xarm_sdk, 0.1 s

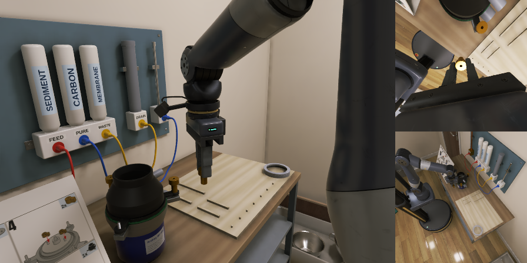R 407 -159 220, 1 0 -100, 83 -56 1, 24. Base. Camera 102 226 457, 61 -74 -29, -78 -63 -4
arm.set_servo_cartesian([407.4, -159.4, 219.8, 179.5, -0.5, 56.2])
arm.set_gripper_position(185)
base.move(0.0, 0.0, 0.0)

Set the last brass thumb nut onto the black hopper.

arm.set_servo_cartesian([428.8, -120.6, 237.5, 179.0, -0.5, 71.7])
arm.set_gripper_position(3)
